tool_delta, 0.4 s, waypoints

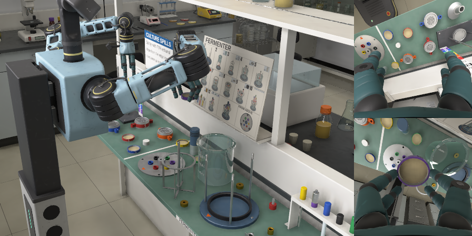R 31 605 1580, 0 100 0, 80 0 -59, 54, tips 19 -34 131, 19 36 131, -19 31 131, -19 -31 131. L -220 596 1873, 0 100 0, -20 0 98, 112, tips 19 66 131, 19 -66 131, -19 -66 131, -19 66 131. Base. Camera 925, 0 41 91, 100 0 0

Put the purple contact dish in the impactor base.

R499499499500500500485t500502500i500495500m500500500r500500500 L501500500500500500500 B499608502
